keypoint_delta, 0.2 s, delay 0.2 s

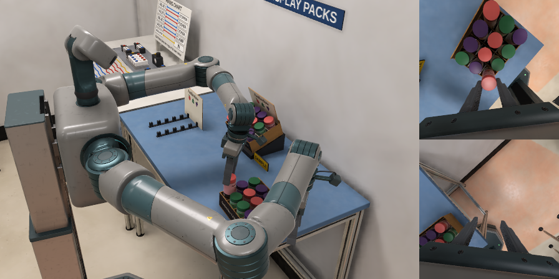R 237 849 880, 0 100 0, -34 0 -94, 66. L 65 888 1183, -13 99 5, -35 0 -94, 41. Base. Camera 1025, 0 53 85, 100 0 0

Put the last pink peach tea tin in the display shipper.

R500500500 L500547500504500508498500492 B500500500
